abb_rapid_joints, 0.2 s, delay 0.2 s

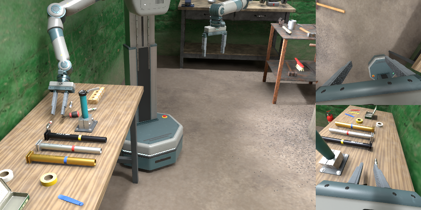R joints 34 72 -78 73 8 -22 -79, 560 -767 63, 60 -37 -71, -52 -85 0, 40. L joints 71 44 -83 114 -105 89 -111, 537 210 240, 0 0 -100, 0 -100 0, 128. Torso joints 882. Base. Camera 2105 -960 849, -80 40 -45, 45 89 0
T_ROB_R: MoveAbsJ [33.8,72.4,-78.1,72.9,8.2,-22.3,-79.4], vmax, fine, tool0;
T_ROB_R: g_MoveTo 40.0;
T_ROB_L: MoveAbsJ [70.9,44.1,-83.2,113.7,-105.2,89.3,-111.0], vmax, fine, tool0;
T_ROB_L: g_MoveTo 128.0;
Set_torso [881.5];
Set_base [0.0,0.0,0.0];

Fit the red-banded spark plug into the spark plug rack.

T_ROB_R: MoveAbsJ [30.7,71.8,-75.7,63.0,3.6,-8.8,-79.6], vmax, fine, tool0;
T_ROB_L: MoveAbsJ [70.9,44.1,-83.2,113.7,-105.2,89.2,-111.1], vmax, fine, tool0;
